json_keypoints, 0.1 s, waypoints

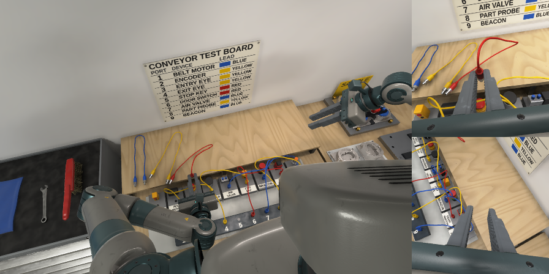R 474 -334 1187, 32 48 -82, 84 -54 1, 30. L 434 148 1041, 90 1 -44, 1 -100 0, 14. Base. Camera 78 122 1861, 54 -7 -84, -23 -97 -6
{"right": {"points": [435.5, -392.2, 1285.3, 452.8, -320.7, 1187.3, 494.4, -347.5, 1187.7]}, "left": {"points": [326.0, 147.0, 1094.2, 433.8, 130.9, 1041.2, 433.5, 164.5, 1041.1]}, "base": [0.0, 0.0, 0.000]}

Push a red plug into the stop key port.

{"right": {"points": [435.8, -393.7, 1284.2, 453.9, -322.0, 1186.4, 495.3, -349.2, 1186.8]}, "left": {"points": [288.0, 160.3, 1072.1, 397.4, 150.3, 1022.8, 397.4, 170.3, 1022.7]}, "base": [0.0, 0.1, 0.000]}
